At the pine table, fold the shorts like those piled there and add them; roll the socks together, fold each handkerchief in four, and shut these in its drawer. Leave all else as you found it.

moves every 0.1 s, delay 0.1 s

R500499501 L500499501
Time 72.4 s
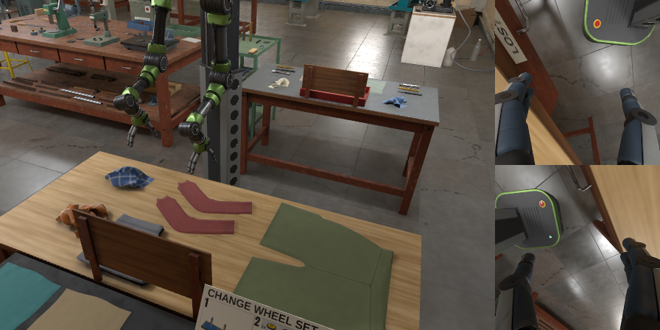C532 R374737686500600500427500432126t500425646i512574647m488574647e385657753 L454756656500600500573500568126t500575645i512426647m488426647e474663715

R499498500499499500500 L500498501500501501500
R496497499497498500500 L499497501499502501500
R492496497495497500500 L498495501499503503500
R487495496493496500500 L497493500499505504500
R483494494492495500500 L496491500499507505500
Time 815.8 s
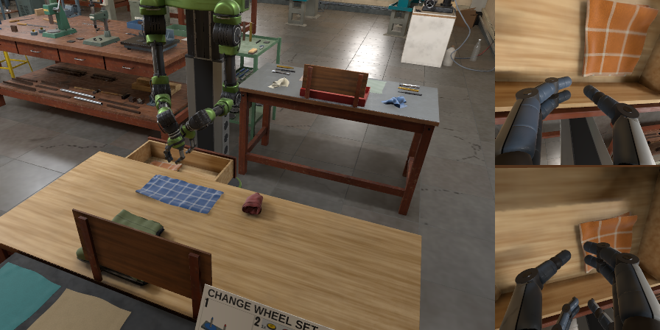C532 R413759676480598508409479535019t500481646i512517646m488517647e387701761 L424758705483598507409481536018t500518645i512483646m488483646e484710775

R500470501e500473499 L500470501e500474499
R500473501e500473499 L500473501e500474499
R500473501e500473499 L500474501e500474499
R500473501e500473499 L500474501e500474499
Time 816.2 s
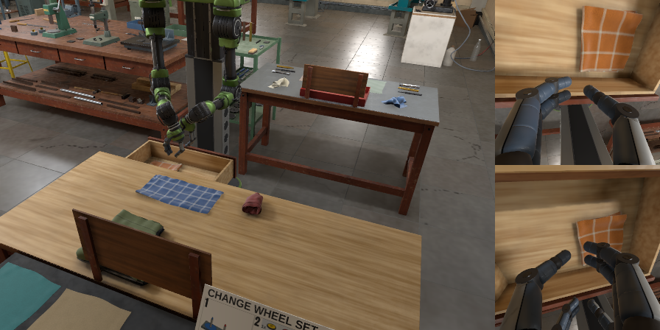C532 R413749676480598508409479535019t500481646i512517646m488517647e387692761 L424748705483598507409481536018t500518645i512483646m488483646e484701775

R500473501e500473499 L499473501e500474499
R499473501e500473499 L499473501e500474499
R499474501e500473499 L499474501e500474499
R499473501e500473499 L500474501e500474499
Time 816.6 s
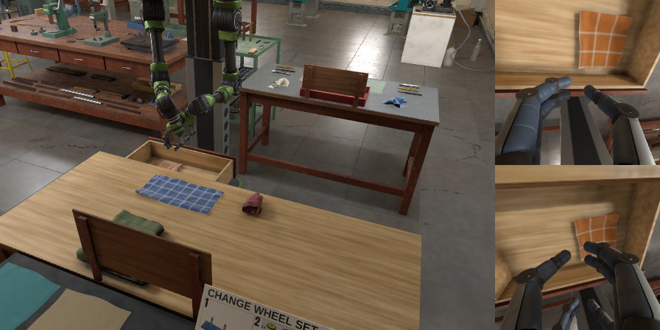C532 R413739676480598508409479535019t500481646i512517646m488517647e387683761 L424739705483598507409481536018t500518645i512483646m488483646e484692774

R500474501e500473499 L500474501e500474499
R500474501e500473499 L500474501e500474499
R500473501e500473499 L500473501e500474499
R500475501e500473499 L500475501e500474499
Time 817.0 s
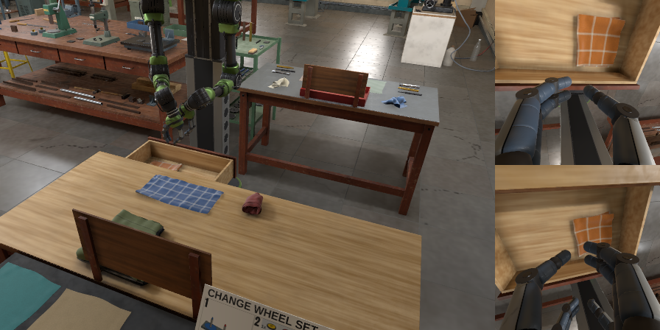C532 R413730676480598508409479535019t500481646i512517646m488517647e387673761 L424730705483598507409481536018t500518645i512483646m488483646e484683774

R500479501e500474499 L500480501e500474500
R500487501e500481499 L500487502e500482500
hold
hold
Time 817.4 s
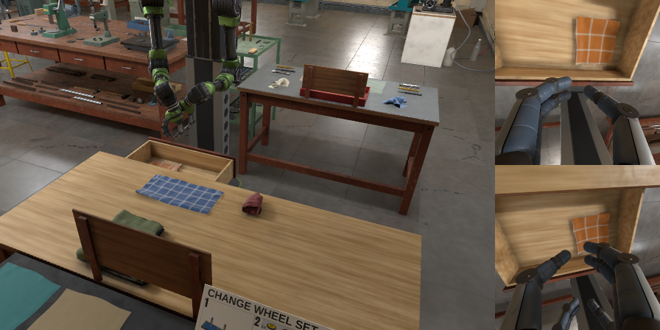C532 R414725676480598508409479535019t500481646i512517646m488517647e387666761 L425725705483598507409481536018t500518645i512483646m488483646e484676775

hold
R493499499500500499500t500497500i500503500m500503500 L494499498500500499500t500504500i500496500m500496500
R486500496499500498500t500488500i500512500m500512500 L487500496499500498500t500512500i500488500m500488500
R476501493498500496500t500482500i500518500m500518500 L478501492498500496500t500519500i500482500m500481500
R468502490498500495500 L471502489498500495500
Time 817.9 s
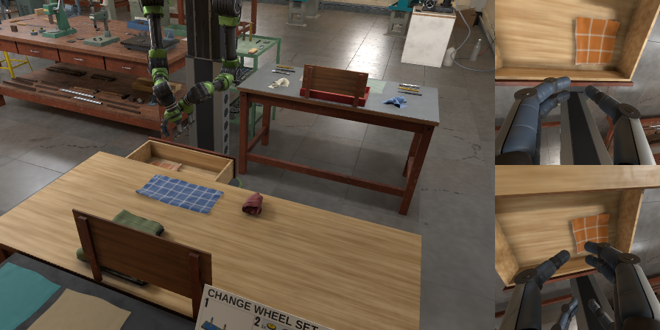C532 R411725675482598507409480535031t500475646i512523647m488523647e385667761 L422725704484599506408483536031t500525646i512477646m488477646e483676772

R462502488498500494500 L466502487498500494500
R461503486498500494500i500504500 L464502485497500494500i500496500
R460503486497500493500 L464502485497500494500m500499500
R461503486497500493500 L464503486497500494500
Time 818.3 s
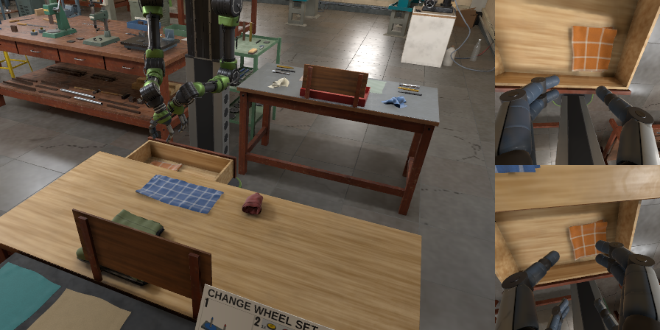C532 R398727670489599505407488536055t500463646i512535647m488535647e379666759 L411727699492600504407491537055t500537645i512465646m488464646e478677762

R461502487497500494500 L464503486497500494500
R463502487497500494500 L466502487497500495500
R468501489498500495500 L471501489498500496500
R476501492498500496500 L479501492499499497500
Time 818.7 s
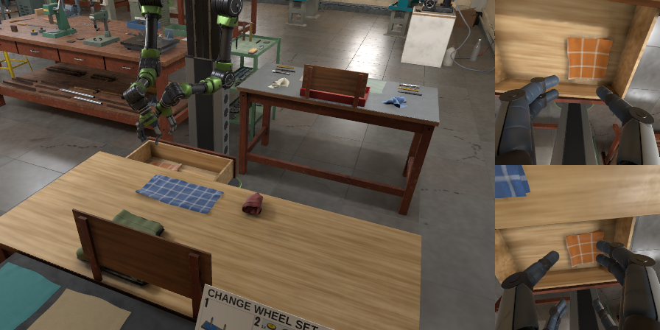C532 R385728665497600502407496536055t500463646i512536647m488536647e374665757 L399728694499600500407499537056t500537645i512464646m488464646e470676753

R486500496 L488500496499500498500
L495499499
hold
hold
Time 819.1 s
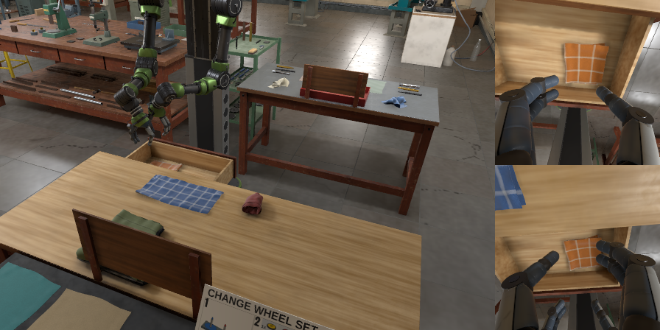C532 R380728663499600500407499536055t500463646i512536647m488536647e372664756 L394728692502600500407502537056t500537645i512464646m488464646e468676750

hold
hold
B501502500
B506508500
